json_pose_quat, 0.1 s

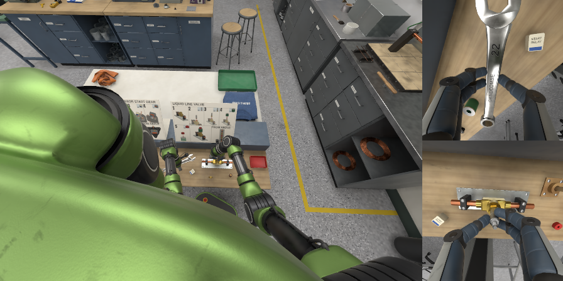R 393 150 909, 1 -1 -100, 57 -82 1, 6, tips 0 -12 145, 12 11 146, -12 11 146. L 240 371 874, 9 14 -99, -58 -80 -16, 16, tips 0 17 145, 12 -17 146, -12 -17 146. Base. Head 29 63. Camera 87 31 1818, 40 22 -89, 48 -88 0
{"right": {"position": [0.393, 0.150, 0.909], "rotation": [0.006, 0.953, 0.301, 0.006], "gripper": 0.006, "thumb": [0.000, -0.012, 0.145], "index": [0.012, 0.011, 0.146], "middle": [-0.012, 0.011, 0.146]}, "left": {"position": [0.240, 0.371, 0.874], "rotation": [0.078, -0.948, 0.308, -0.020], "gripper": 0.016, "thumb": [0.000, 0.017, 0.145], "index": [0.012, -0.017, 0.146], "middle": [-0.012, -0.017, 0.146]}, "base": [0.000, 0.000, 0.000], "head": [0.497, 1.101]}

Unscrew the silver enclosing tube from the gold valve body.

{"right": {"position": [0.392, 0.149, 0.910], "rotation": [0.001, 0.814, 0.581, 0.001], "gripper": 0.000, "thumb": [0.000, -0.005, 0.142], "index": [0.012, 0.005, 0.144], "middle": [-0.012, 0.006, 0.144]}, "left": {"position": [0.240, 0.371, 0.875], "gripper": 0.002, "thumb": [0.000, -0.010, 0.131], "index": [0.012, 0.006, 0.136], "middle": [-0.012, 0.008, 0.134]}}
